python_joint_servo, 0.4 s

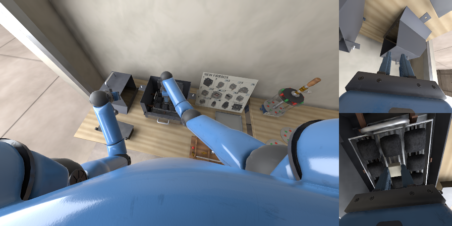R joints -20 40 54 0 -94 -54, 625 -17 169, 0 0 -100, -96 27 0, 31. L joints 13 7 125 2 -91 -2, 554 316 316, 63 11 -77, -17 99 0, 26. Torso joints 718. Base. Camera 95 -4 905, 48 -3 -88, -6 -100 0
right.servo_j([-0.350, 0.700, 0.937, -0.003, -1.640, -0.949])
right.gripper.move(0.031)
left.servo_j([0.223, 0.117, 2.175, 0.033, -1.595, -0.038])
left.gripper.move(0.026)
torso.move(0.718)
base.move(0.000, 0.000, 0.000)

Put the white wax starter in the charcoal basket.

right.servo_j([-0.348, 0.701, 0.868, 0.004, -1.569, -0.944])
right.gripper.move(0.046)
